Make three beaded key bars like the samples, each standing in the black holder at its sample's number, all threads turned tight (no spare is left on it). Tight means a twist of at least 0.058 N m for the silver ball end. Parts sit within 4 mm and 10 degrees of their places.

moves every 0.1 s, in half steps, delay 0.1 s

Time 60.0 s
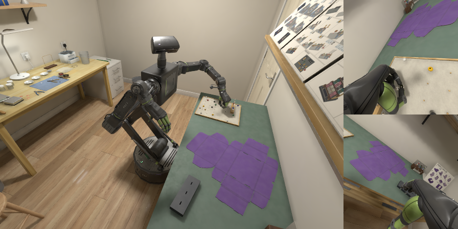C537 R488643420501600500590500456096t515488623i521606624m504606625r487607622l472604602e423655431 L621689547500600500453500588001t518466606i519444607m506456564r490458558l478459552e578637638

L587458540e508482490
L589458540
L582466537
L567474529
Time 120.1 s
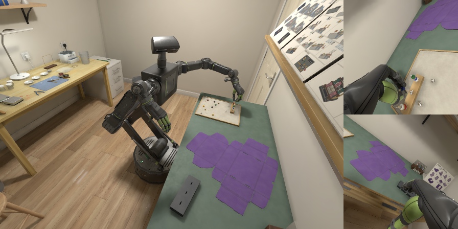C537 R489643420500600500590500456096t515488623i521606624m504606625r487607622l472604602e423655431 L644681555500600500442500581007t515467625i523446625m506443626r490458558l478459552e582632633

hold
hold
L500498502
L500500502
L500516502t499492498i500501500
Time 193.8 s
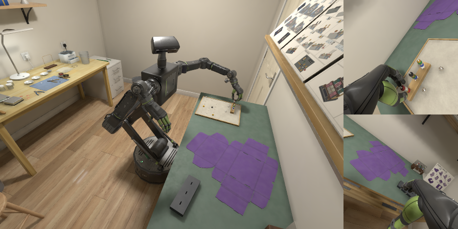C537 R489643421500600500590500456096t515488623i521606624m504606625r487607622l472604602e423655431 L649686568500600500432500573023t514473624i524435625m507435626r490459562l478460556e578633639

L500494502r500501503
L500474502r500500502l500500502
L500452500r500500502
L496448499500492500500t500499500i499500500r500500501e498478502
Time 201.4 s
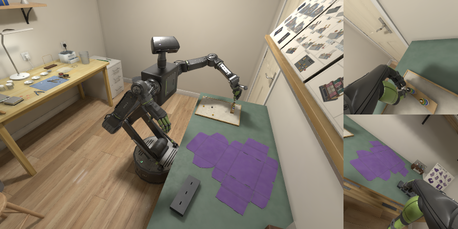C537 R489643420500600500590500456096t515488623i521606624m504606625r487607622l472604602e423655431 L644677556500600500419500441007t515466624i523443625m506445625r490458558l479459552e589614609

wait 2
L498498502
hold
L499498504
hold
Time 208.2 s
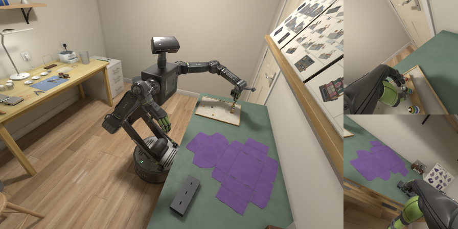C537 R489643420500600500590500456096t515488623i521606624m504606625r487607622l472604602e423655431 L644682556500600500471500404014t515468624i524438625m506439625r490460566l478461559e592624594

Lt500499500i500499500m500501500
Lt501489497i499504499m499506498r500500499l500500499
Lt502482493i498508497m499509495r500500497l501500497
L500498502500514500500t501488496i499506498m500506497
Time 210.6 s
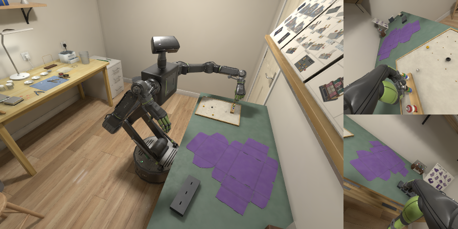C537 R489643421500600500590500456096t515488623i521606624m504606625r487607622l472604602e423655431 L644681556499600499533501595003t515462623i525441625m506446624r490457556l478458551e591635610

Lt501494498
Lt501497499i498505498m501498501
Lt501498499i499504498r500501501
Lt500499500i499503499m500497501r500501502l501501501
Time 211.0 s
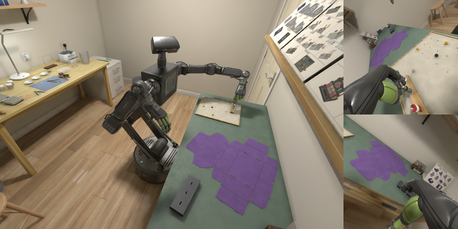C537 R488643420500600500590500456096t515488623i521606624m504606625r487607622l472604602e423655431 L644681556500600499541501591005t515463624i524440625m506446624r490457556l478458551e591635609

L501502504504478501500t500499500i500502500m500499501r500500501l500501501
L501500504504440501500t500499500i500501500m500501500r500499499l500499500
L501500504502414498500t500501500i500498500m500499500l500499499
L500500502498406498500t500503500i500496500m500496500
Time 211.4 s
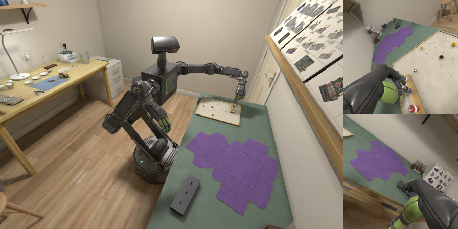C537 R489643420500600500590500456096t515488623i521606624m504606625r487607622l472604602e423655431 L645682556499600501507499600007t514465624i525439626m506445625r490457556l478458551e588636621

L498500502498404498500t501503500m500496500e466484579
L498496500498410498500
L498494498498416498500m500496500r500502502l501502502
L498496498498420498500t500502500i499500500r500502504l500501503
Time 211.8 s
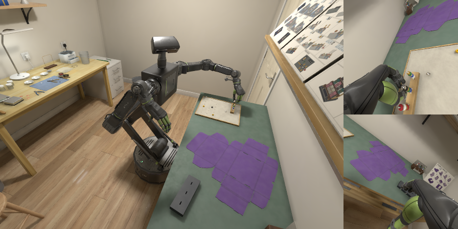C537 R489643421500600500590500456096t515488623i521606624m504606625r487607622l472604602e423655431 L644682557499600500450500587014t515467624i525436626m506441625r490457556l478458551e582633633

L500498500498420498500l500502505
L500498500498418500500m500498500r500501506l500501503
L500498500498414500500
L500498498500404500500i500501500r500501504l500500502
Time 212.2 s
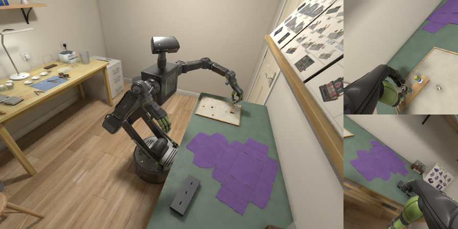C537 R488643421500600500590500456096t515488623i521606624m504606625r487607622l472604602e423655431 L644682556500600499407500537017t515469624i524436626m506437625r490460563l478460556e582631632

L502498500500396500500m500500501
L502498500500392500500r500500502e536494420
L502498502500390500500l501501502
L500498500500388500500e530496402
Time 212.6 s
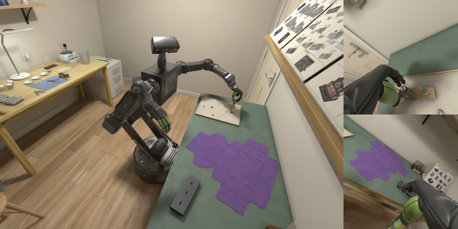C537 R489643420500600500590500456096t515488623i521606624m504606625r487607622l472604602e423655431 L645681556500600499408500461017t515469624i524437626m506437626r490460566l478461558e589630618

L498502502500386500500
L496500501502388502500e518492393
L496500501502402502500e509474404
L498498502502442502500
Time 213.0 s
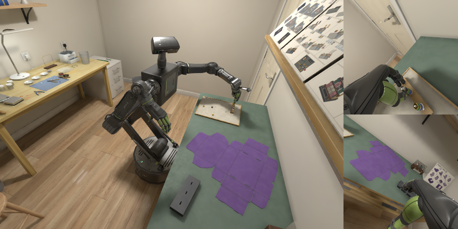C537 R489643420500600500590500456096t515488623i521606624m504606625r487607622l472604602e423655431 L644682556501600500456500410017t515469624i524437626m506437626r490460566l479461559e593628597

hold
L497500503500498500500
L497498503
hold
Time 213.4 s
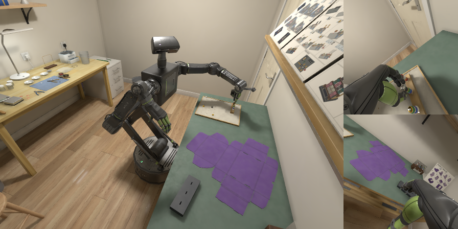C537 R489643420500600500590500456096t515488623i521606624m504606625r487607622l472604602e423655431 L644682556501600500471501404017t515469624i524437626m506437626r490460566l479461559e593628594

Lt500496501i500505500m500505500
hold
Lt500497500i500502500m500502500
Lt500498499i500502499m500501499
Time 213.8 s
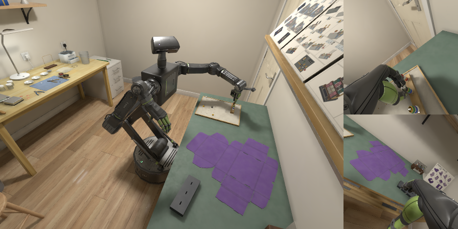C537 R489643420500600500590500456096t515488623i521606624m504606625r487607622l472604602e423655431 L644682556500600501471501404010t515466625i524441626m506441626r490460566l479461559e593628594

L502498502500514500500t500498499e497488512
L501498504500554500500t500498500m500501500e496474544
L501498504498590500500t501497499m500501500
L499498506498608502500t501492498i499503499m500503499r500500498l500499499
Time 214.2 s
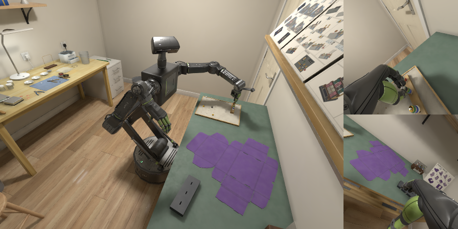C537 R489643420500600500590500456096t515488623i521606624m504606625r487607622l472604602e423655431 L645682556501600501447501415010t515466625i524442625m506441625r490460566l479461559e592624603

L499498504500612502500t501488496i499505498m500506497r500500497l501500497
L500498502500612500500t500490497m500505498l501500497
L500498500500610498500r500500497l501500497e468508589
L498498500500608500500i499505499r500500497
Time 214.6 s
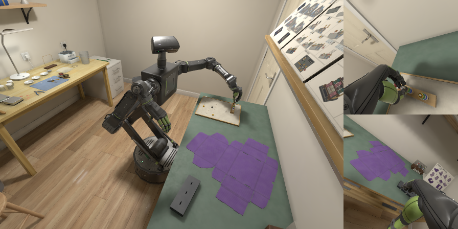C537 R489643420501600500590500456096t515488623i521606624m504606625r487607622l472604602e423655431 L644682556500600500402500481007t516464624i524442625m506442625r491460563l479461556e586625624

L498498502500604500500l500500498
L500498502498594500500r500500497l500500498
L502500502498584502500t499492498i499504499m500503499l500500498e483508529
L502500502498580502500t499494498i499502499r499499497l500499498
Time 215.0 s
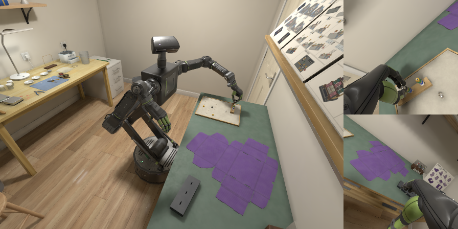C537 R488643421501600500590500456096t515488623i521606624m504606625r487607622l472604602e423655431 L644682556500600501418499557007t515464624i524442625m506442625r491460559l479461553e581627634

L502500502498578500500t499496499i500502499m500502499r499499499l500499499
L502500500500576500500t499497499i500501499m500501499r499498500l500499500
Re498500500 L502498502500582500500t499497499r500499501l500500501e517536471
L502498502500590500500t499496499m500502499r500499502l500500502e525554450
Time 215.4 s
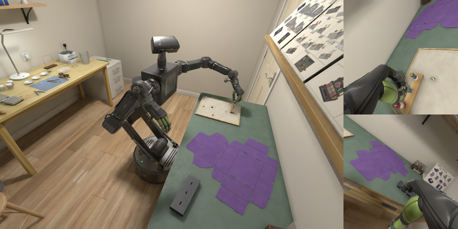C537 R488643421501600500590500456096t515488623i521606624m504606625r487607622l472604602e423655431 L644682556500600500455500589008t515465624i524442625m506441625r490459558l479460553e583632631

L500500502500596500500t500494498i499503500m500503499r500500501l500500501
L500500502500598500500t500491497i499504499m500504498r500499499l500499499
L500498502500594500500r500499497
L498498502500564500500t500493498l500499498
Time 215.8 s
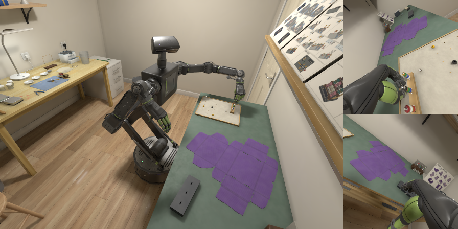C537 R489643421500600500590500456096t515488623i521606624m504606625r487607622l472604602e423655431 L644682557500600499522501598007t515464624i524442625m507442625r490458559l478459553e590637613

L498498502502528500500i499504499r500499498
Lt500494498
Lt499495498i500503499m500503499
Lt499495499
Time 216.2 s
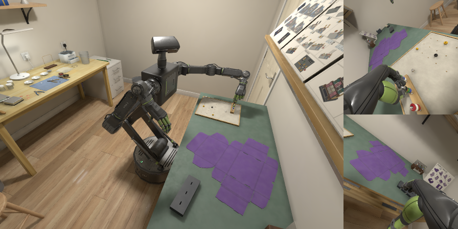C537 R489643420500600500590500456096t515488623i521606624m504606625r487607622l472604602e423655431 L644682557499600500542501591007t515464624i524442625m507442625r490457557l478458551e591637608

Lr500501501l501500501
Lt500494498
L500500500500486498500t500496499i499501500m500502500
L500500500500448498500t500499500i500501500m500501500r500499499l500500499
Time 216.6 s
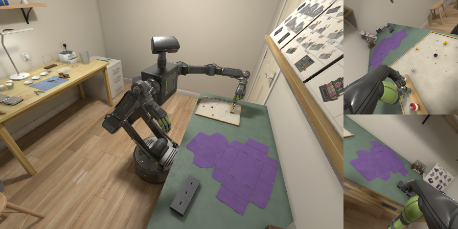C537 R489643420500600500590500456096t515488623i521606624m504606625r487607622l472604602e423655431 L644682557499600500541500591007t514464624i524442625m507442625r490458558l479458552e591637610

L499498504500418500500t500502500i500498500m500498500l499500499
L497498503498404500500t501504500i500496500m500496500
L498500502498406500500
L498500500496438499500i500497500m500498500r500500501l501500501
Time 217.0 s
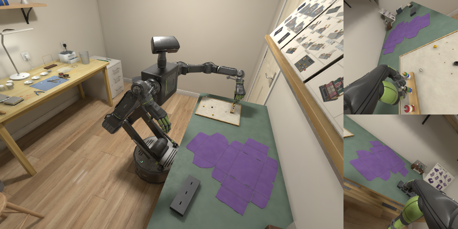C537 R489643421500600500590500456096t515488623i521606624m504606625r487607622l472604602e423655431 L644682557499600501475499597015t515468624i524439625m507438625r490457557l477458551e584638628

L498502498r500502502
L500508500500496500500r500501503l501502505
L502508502t500501500m500499500r500503504l500501503
L500506502r500501506l501503504
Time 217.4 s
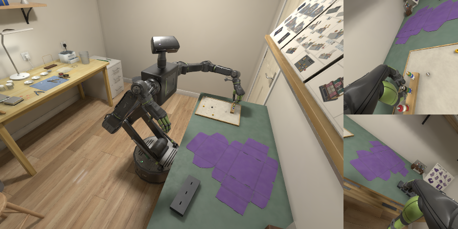C537 R489643420500600500590500456096t515488623i521606624m504606625r487607622l472604602e423655431 L644683556499600500465500594016t515469624i524437625m507437625r490458559l478460554e583638630

Ll501502503
Lr500499503
Lr500500502
Lt500495500i500504500m499505500l500499502
Li500505500
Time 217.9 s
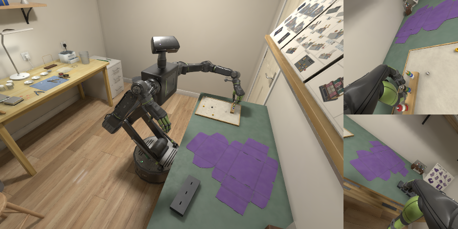C537 R489643420500600500590500456096t515488623i521606624m504606625r487607622l472604602e423655431 L644684556499600500465500594017t515469624i524437625m507437625r490459565l479462558e583638630

Lt500495500i499505500m500505500
Lt500499500i499500500m500501500
Lt501492498i499504499m500504499r500500499l500500499
Lt502482493i499509497m499508496r500500497l500500497
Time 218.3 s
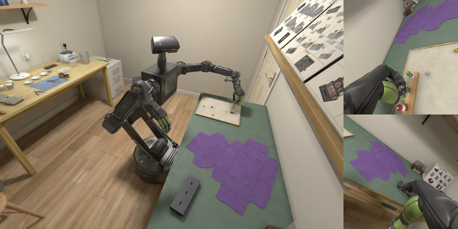C537 R489643420500600500590500456096t515488623i521606624m504606625r487607622l472604602e423655431 L644684557499600500465500594008t515465624i523441625m506442625r490460566l479461560e583638630

Lt503474488i498514494m499513493l501500497
Lt502478490i498512495m500511494r500500497l501499497
Li497513495m500512494r500500497l501499497
Lt502479491i496514494
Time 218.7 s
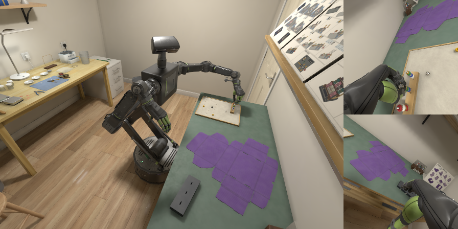C537 R489643420500600500590500456096t515488623i521606624m504606625r487607622l472604602e423655431 L644684556500600500465500594002t515460623i525443625m506444624r491460562l479460555e583638630

Lr500500497l500500498
Lt501486495i497511496m500508496l500500498
L500496502t501489496i498508497m500506497r499499497l500500498
L500488502t501489496i498509497l500499498
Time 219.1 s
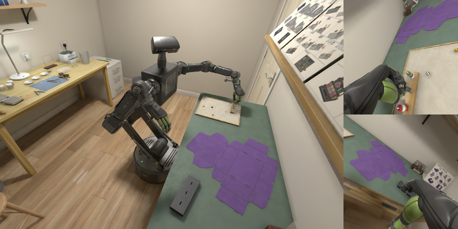C537 R489643420500600500590500456096t515488623i521606624m504606625r487607622l472604602e423655431 L644684557500600500465500594002t515461623i525443625m506444625r490459558l479460553e583638631

L498480500t501490497m500505498e500484502
L498476500r500499499e497484503
L500474502l500499499
L500466502t501488496m500505497r500499499
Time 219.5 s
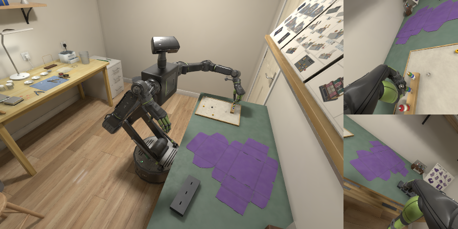C537 R489643420500600500590500456096t515488623i521606624m504606625r487607622l472604602e423655431 L644679557500600500465500594003t515461624i525443625m506444625r490458557l478459551e583636631

L500460502t501486495i497510496m500507497r500499499
L498460500
L498468500
L500480500t502488496i497509497
